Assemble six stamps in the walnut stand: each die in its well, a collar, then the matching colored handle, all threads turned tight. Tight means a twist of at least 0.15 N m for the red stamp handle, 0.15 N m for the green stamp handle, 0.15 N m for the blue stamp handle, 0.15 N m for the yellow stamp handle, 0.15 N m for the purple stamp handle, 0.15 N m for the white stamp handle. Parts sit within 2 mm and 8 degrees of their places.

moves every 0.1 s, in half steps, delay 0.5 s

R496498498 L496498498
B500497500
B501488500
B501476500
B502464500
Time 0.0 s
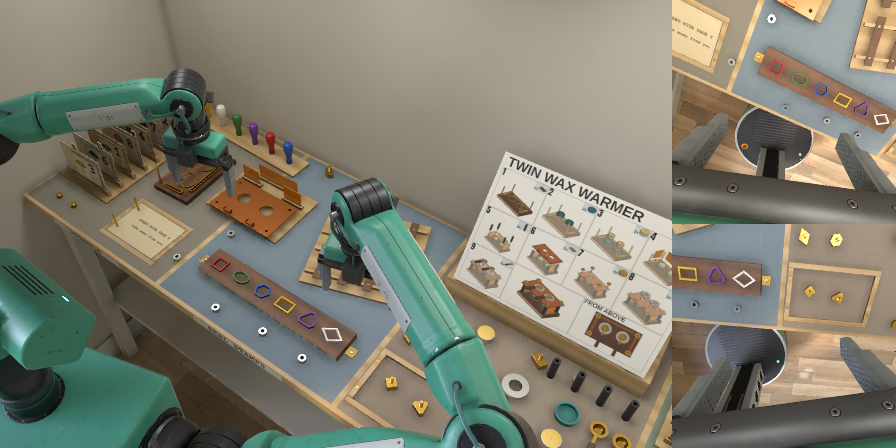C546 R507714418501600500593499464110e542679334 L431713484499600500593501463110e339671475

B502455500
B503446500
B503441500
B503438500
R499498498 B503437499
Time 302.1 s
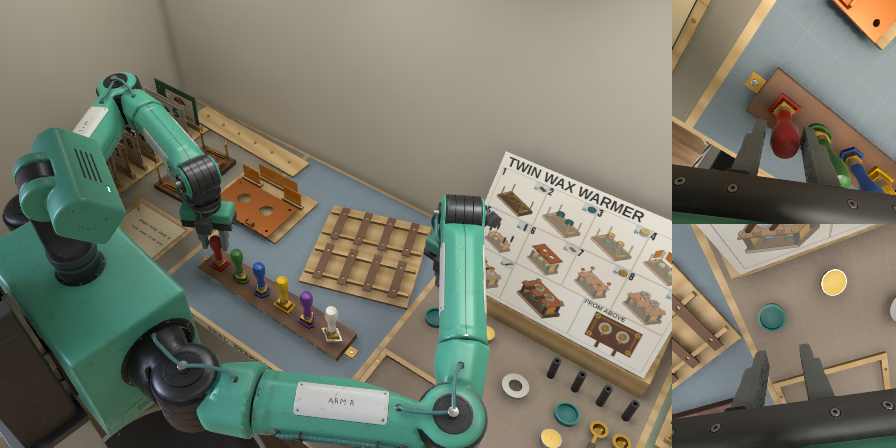C546 R554754452500600500570500429032e538717361 L427768492500600500600500504035e370715564

L496498498500398500500
L498498499500398500500
L498500499498398499500
L498498499498398499500
L497498501500400500500e498488499
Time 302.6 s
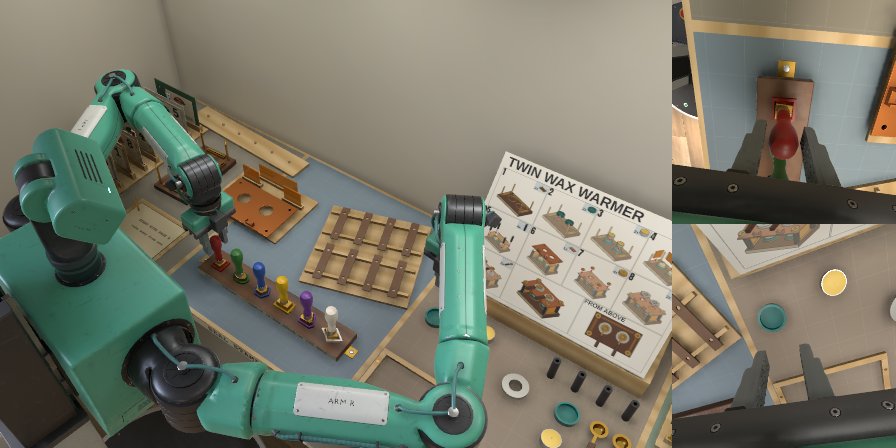C546 R554754452500600500570500429032e538717361 L427768492500600500553500585035e370713564

L498498499500398500500
L499498497500402500500
L498500499500420500500
L497500501500442500500
L496498500500470500500
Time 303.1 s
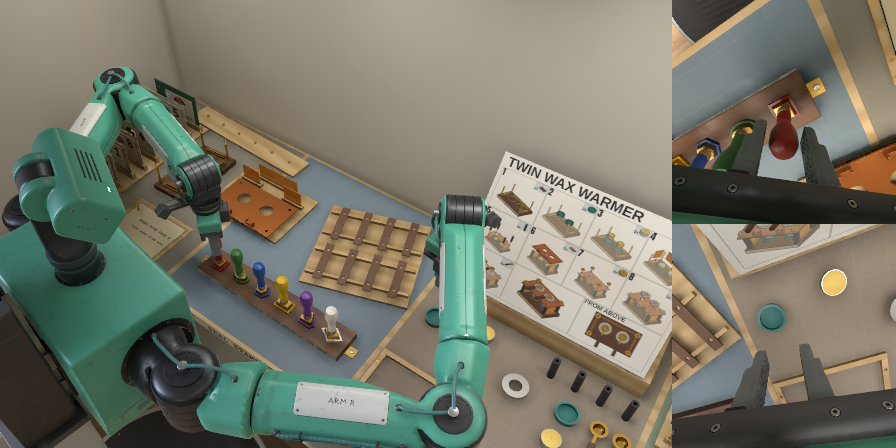C546 R554754452500600500570500429032e538717361 L427768492500600500459500591035e369711564

hold
hold
hold
L498500499500526500480e500498500
L498500499500554500500
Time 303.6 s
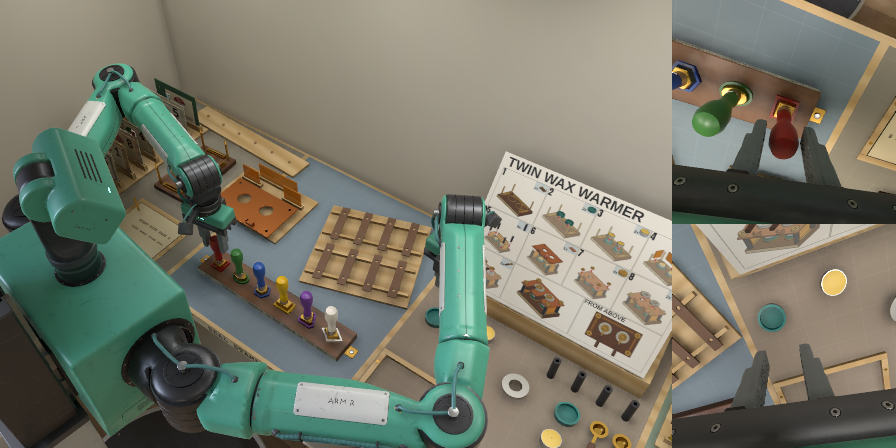C546 R554754452500600500570500429032e538717361 L427768492500600500409500541035e369710564

L498498499500578500500
L498498499500596500500
L498498499500606500500e499506502
L498498499501608498500
L498498499501608498500
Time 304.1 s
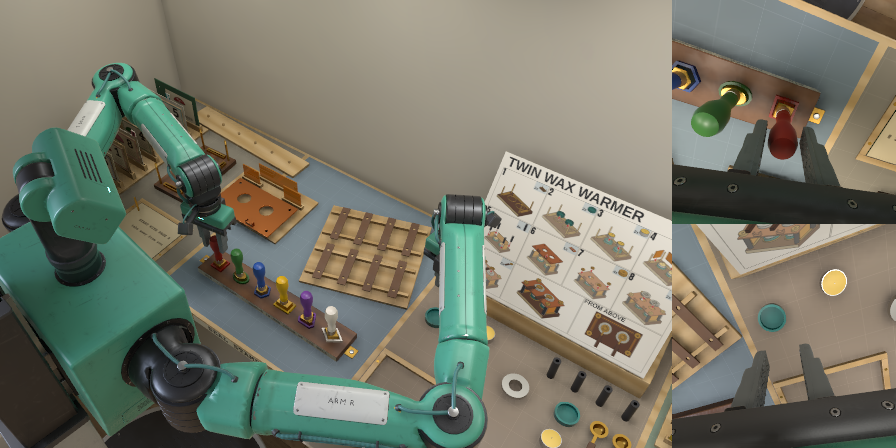C546 R554754452500600500570500429032e538717361 L427768492500600500418500557026e369710564

L498498499500606500500
L498500499500608500500e496508503
L498500499498608499500
L498498499500606500500
L496498498500606500500
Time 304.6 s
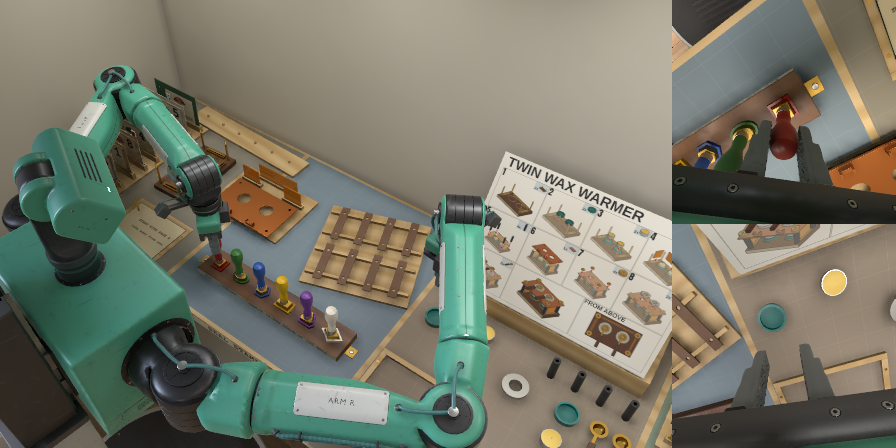C546 R554754452500600500570500429032e538717361 L427768492500600501502499600025e370712564

L496498498500606500500e497504501
L496498498500606500500
L496498498500608500500
L496500498501608503500
L498500499501602503500e502504501
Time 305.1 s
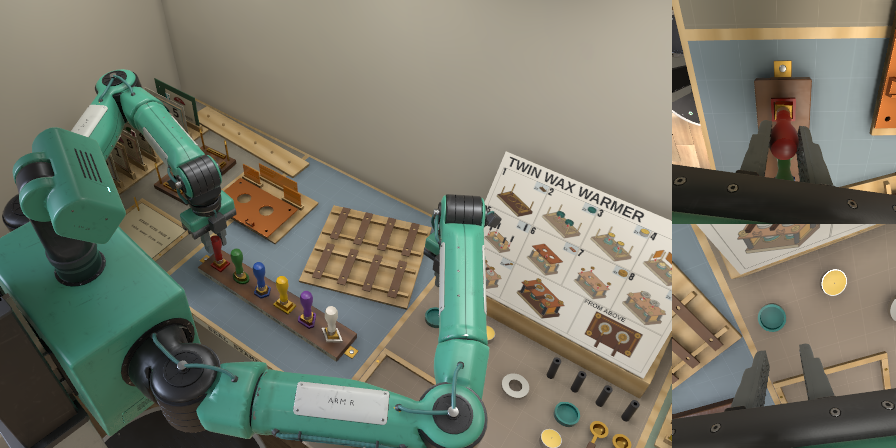C546 R554754452500600500570500429032e538717361 L427768492500600501587500550025e370715564

L497498501499594502500
L496498500500568500500
L496498500500542500500
L496498498502532501500
L496498498502530501500
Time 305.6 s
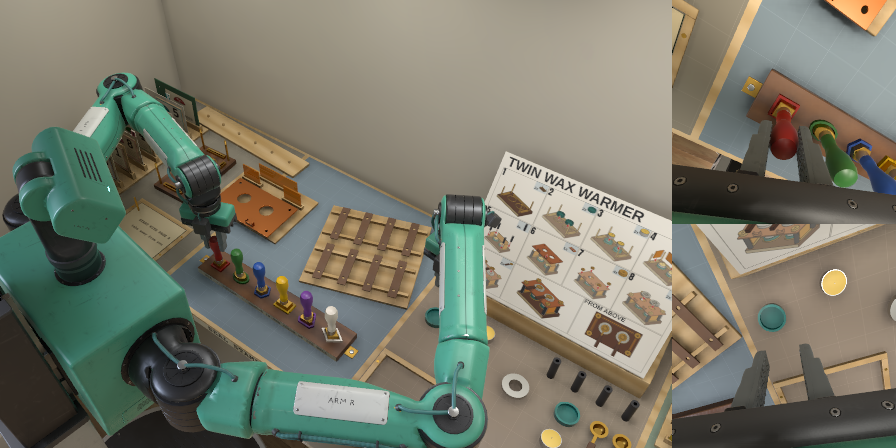C546 R554754452500600500570500429032e538717361 L427768492500600500588500453025e370716564

L496498500502530501500
L497498501499530502500
L497500501499530502500
L496500500500528500500
L496498500502528501500
